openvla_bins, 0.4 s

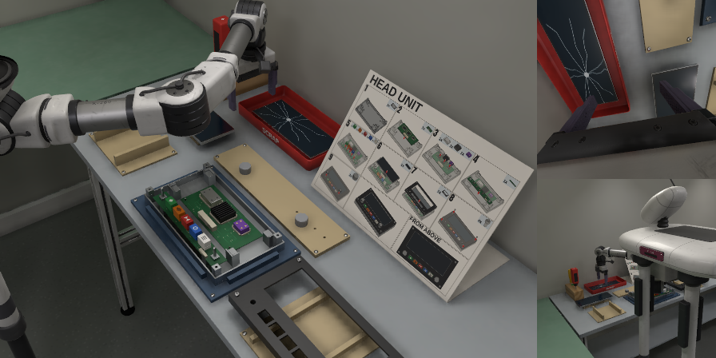R -40 -206 1547, 0 75 66, -81 39 -44, 110. Base. Camera 1804, 1 -76 -65

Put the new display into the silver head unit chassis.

59 128 129 128 128 128 254 128 128 128
